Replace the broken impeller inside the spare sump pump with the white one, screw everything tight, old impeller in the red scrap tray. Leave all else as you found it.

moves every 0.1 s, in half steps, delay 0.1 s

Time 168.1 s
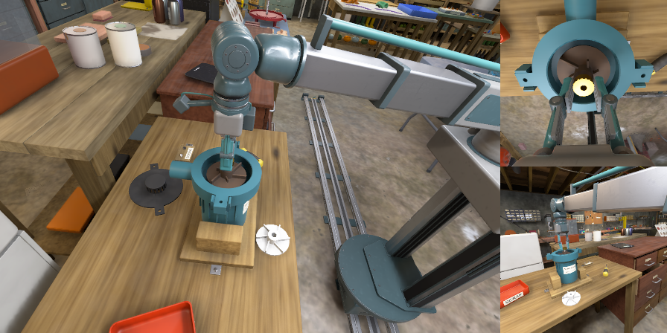C544 R496590351500600500506500600028e520536355

R527462451500494500500
R545486419500490500500
R556510398500488500500
R564528384498488499500
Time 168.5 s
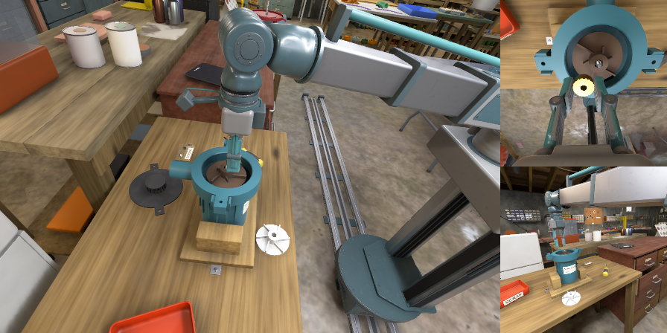C544 R500586342500600500502500600028e523533349

R565536383498486499500
R563548386498486499500
R560560391500486500500
R555578400500486500500
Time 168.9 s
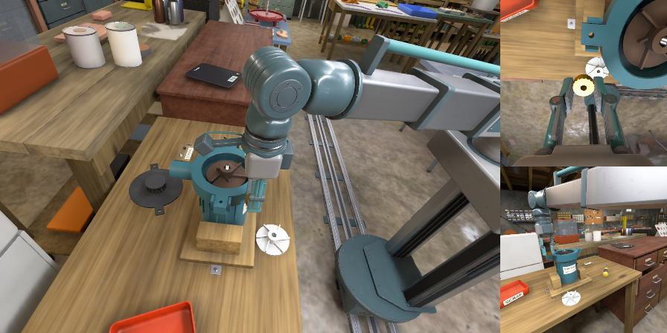C544 R512594320500600500493500600028e536540328

R549594413500484500500
R540610430498484499500
R531622444498484499500
R524628456497486501500
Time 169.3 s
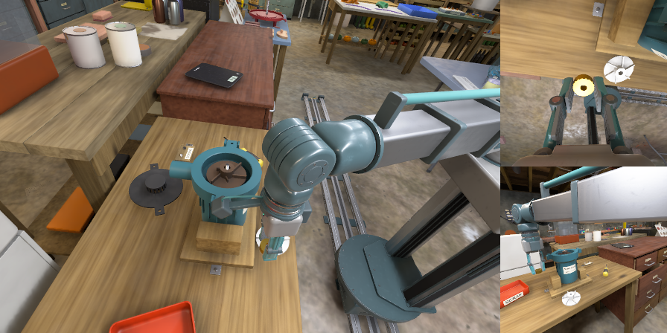C544 R520611307500600500484500599028e542555317

R519632462499486502500
R516634472500488500500
R513630480500492500500
R508614488
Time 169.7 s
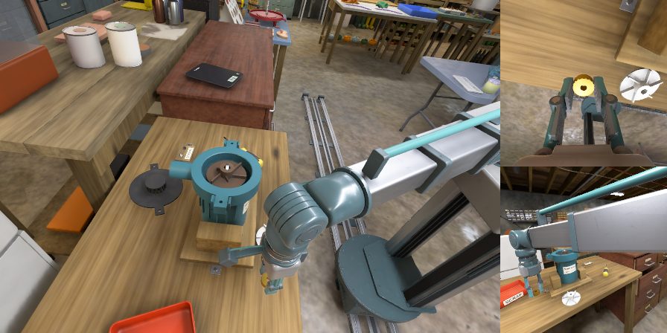C544 R523634301500600500477500597028e545575312

R503594495
R501566498
R500546500
hold
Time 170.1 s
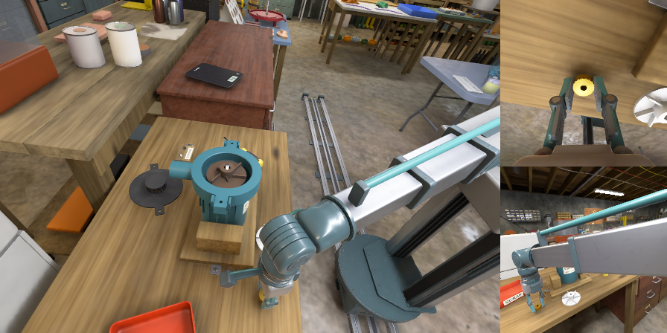C544 R523648300500600500477500597028e545587311

R500510500
hold
hold
R500502500500498500517
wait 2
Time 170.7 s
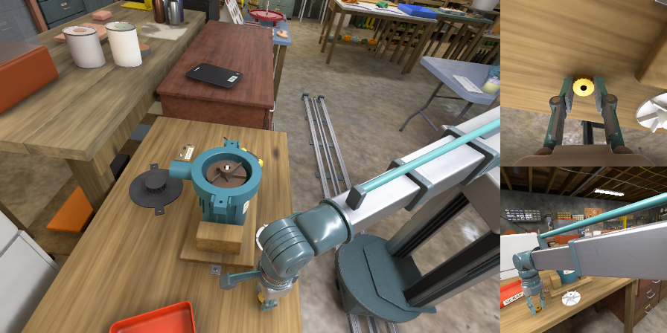C544 R523649300500600500476500597029e545588311

R500502500500500500500
hold
hold
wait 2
R500482500
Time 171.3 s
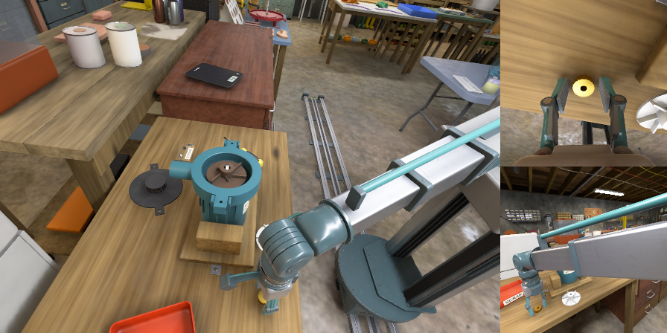C544 R523649300500600500476500597045e545588311

R499462502
R497432505501502503500
R495410511498502506500
R487390525499506513500
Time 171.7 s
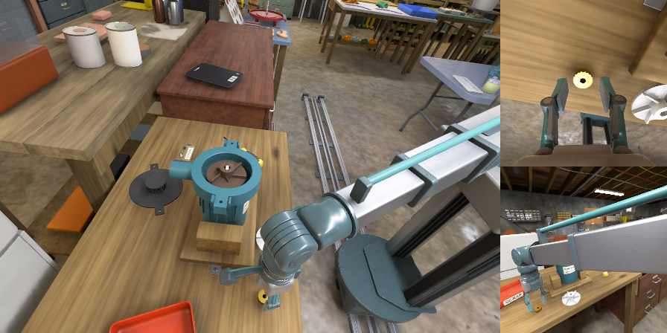C544 R523640301499600500477500597045e546580312

R480380539499508521500
R473376549497512527500
R471376553498512529500
R469378556497514531500
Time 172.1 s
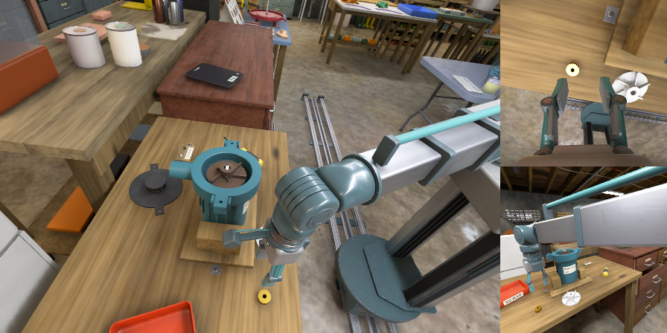C544 R519619308485599499483499598045e550562319

R466378557498514532500
R466380561498514532500
R463384564498514532500
R459392576497514534500
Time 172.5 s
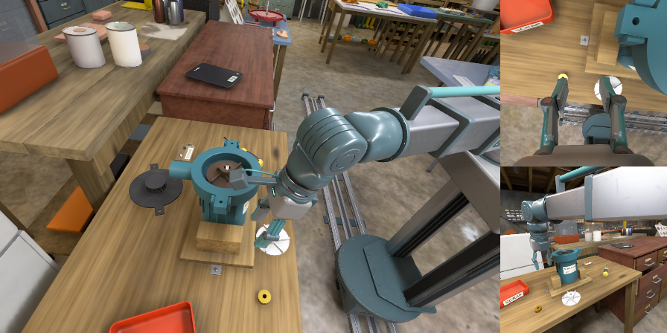C544 R513598318467595500491497600045e555547328

R453402584496514536500
R447424597498514537500
R444450606498514537500
R443480608498514532500
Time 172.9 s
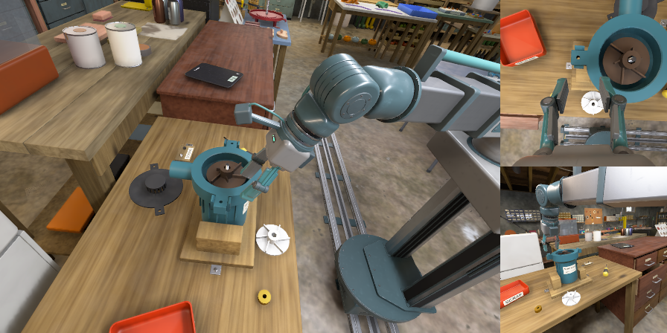C544 R505584334449586501500498600045e558539341

R447500601498512529500
R457508582498510522500
R469508559499506516500
R484504532
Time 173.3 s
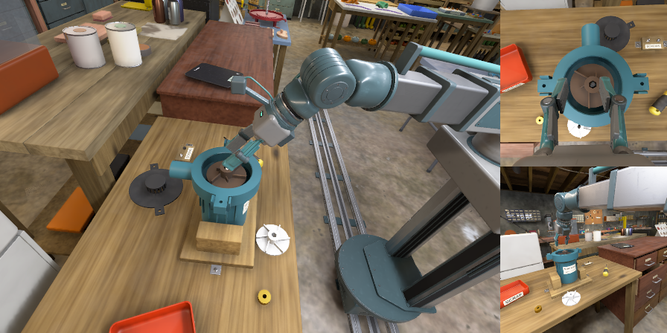C544 R497584349437578504506500600045e557543353

hold
R498502503
hold
hold
R500514500
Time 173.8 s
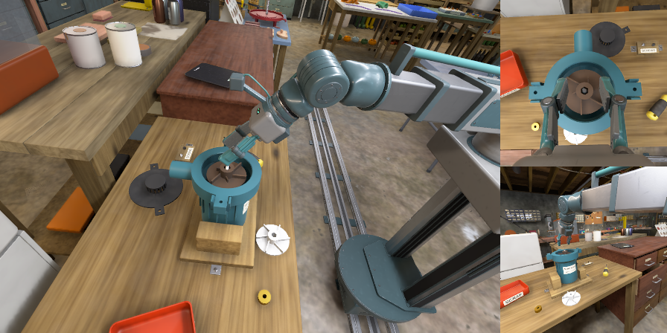C544 R496585351436577504506500600045e557544354

R500528500
R500546500
R500552500
R502548501
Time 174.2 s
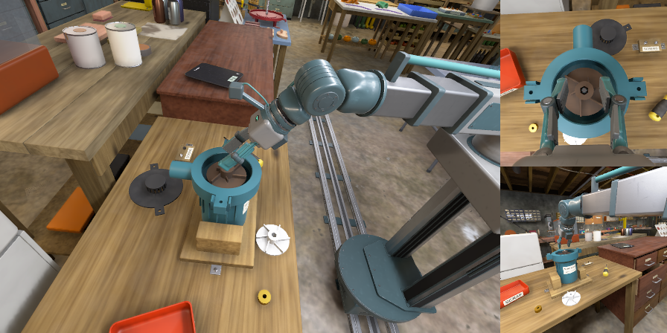C544 R496591351436577504506500600045e557549354

R502540501
hold
R500512500
hold
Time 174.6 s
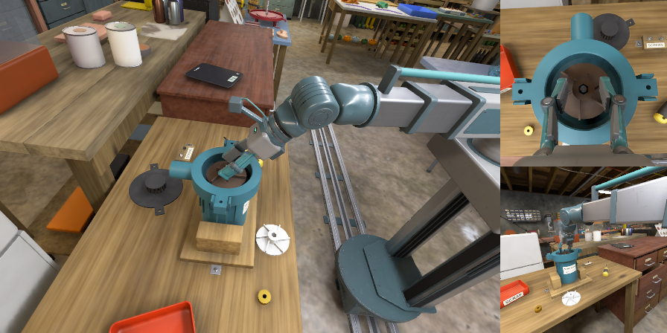C544 R496596351436577504506500600045e557554354

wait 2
R500500500500500500460
R500500500500500500460
R500500500500502500460
R500500500500500500460
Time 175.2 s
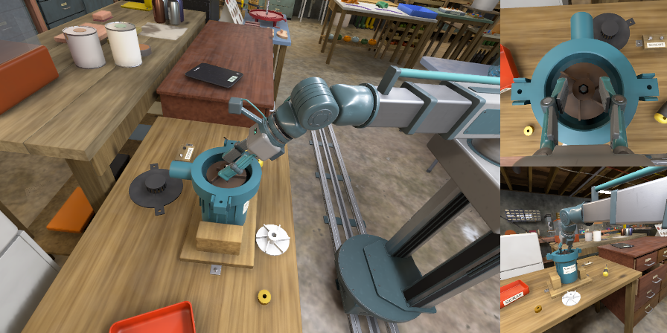C544 R496596351436577504506500600039e557554354

R500500500500500500466
hold
hold
hold
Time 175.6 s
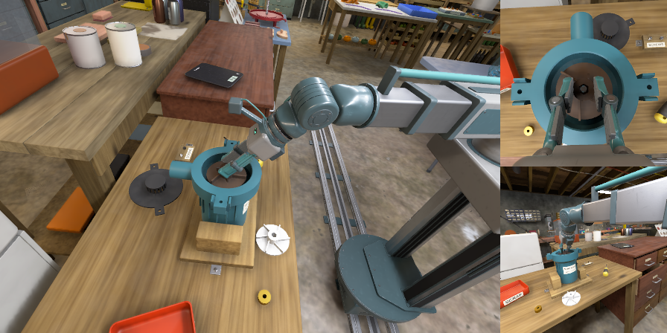C544 R496596351436577504506500600029e557554354

hold
hold
R500490500
R500480500
R500472500
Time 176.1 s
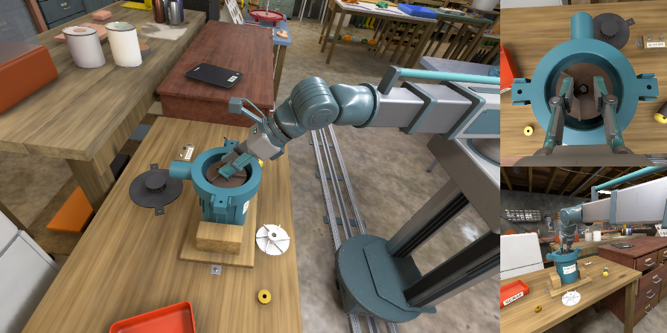C544 R496596351436577504506500600028e557554354

R500468500
R500458500
R500444500
R503432499
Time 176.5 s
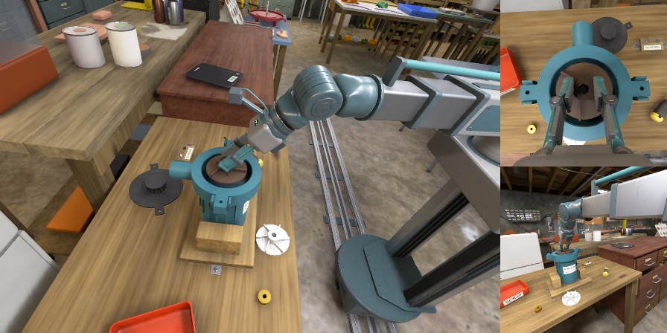C544 R496588351436577504506500600028e557547354

R499430494
R486444463500496500500
R473464428500492500500
R460490391500490500500
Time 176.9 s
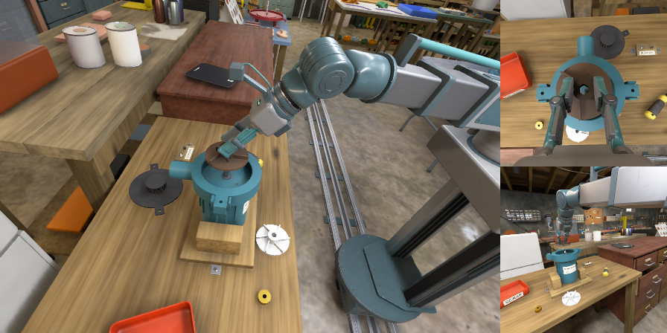C544 R494579346436577503505500600028e555539350

R453508370500488500500
R450518359499486502500
R450524359499486502500
R450528359500484500500
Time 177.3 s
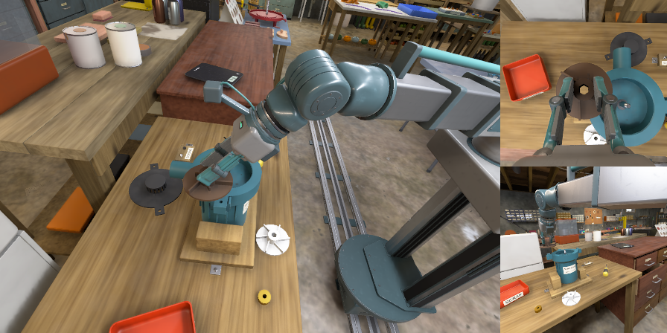C544 R486581323436577498497500600028e546540333

R451534362500484500500
R452546363500484500500
R455558369500484500500
R459576379498484499500
